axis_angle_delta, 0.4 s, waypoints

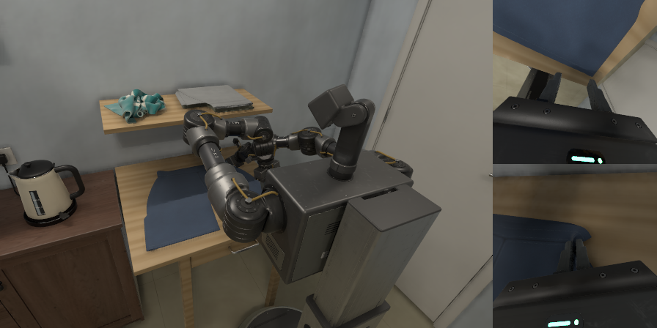R 774 31 827, 66 29 -69, 40 -92 0, 7. L 390 -18 925, -17 -19 -97, 33 -93 13, 50. Base. Camera -365 487 1623, 75 -38 -54, -41 -91 7

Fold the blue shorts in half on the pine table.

right position: 0.1 0.0 -0.3; rotation: -0.67 0.74 0.00 0.3; gripper: 0.8
left position: 0.2 -3.0 -1.9; rotation: 0.43 -0.51 -0.74 17.5
base: 0.0 0.0 0.0
